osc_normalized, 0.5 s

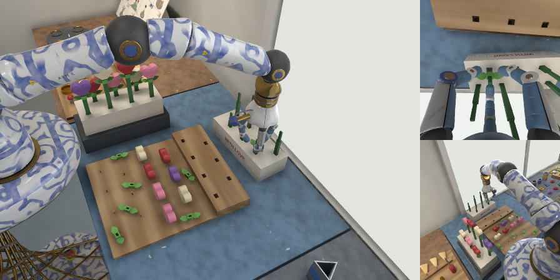R 654 -209 109, -2 3 -100, 54 84 1, 36, tips 0 -25 147, 22 12 146, -24 14 147. Base. Camera 162 -695 792, 40 58 -71, 84 -54 4

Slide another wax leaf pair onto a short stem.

[-0.408, -0.017, 0.371, -0.013, 0.009, -0.232, 0.51, 0.000, 0.000, 0.000, 0.000, 0.000, 0.000, 0.008, 0.002, 0.001, 0.000, 0.000, 0.000]
